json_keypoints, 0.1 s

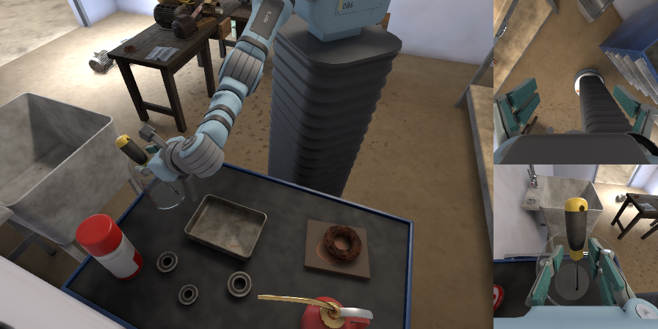R 262 -662 137, -68 -48 -55, -63 77 12, 42. L 553 212 316, 0 0 -100, 0 -100 0, 120. Camera 753 -587 603, -63 22 -75, 36 93 -3
{"right": {"points": [343.9, -604.6, 203.7, 281.6, -685.7, 133.6, 242.3, -637.7, 140.9]}, "left": {"points": [553.1, 211.6, 435.6, 552.9, 141.6, 315.6, 552.9, 281.6, 315.6]}}

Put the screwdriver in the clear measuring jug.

{"right": {"points": [354.0, -597.7, 212.4, 291.6, -678.8, 142.3, 252.3, -630.9, 149.6]}, "left": {"points": [553.3, 211.5, 435.6, 552.9, 141.5, 315.6, 553.0, 281.5, 315.6]}}
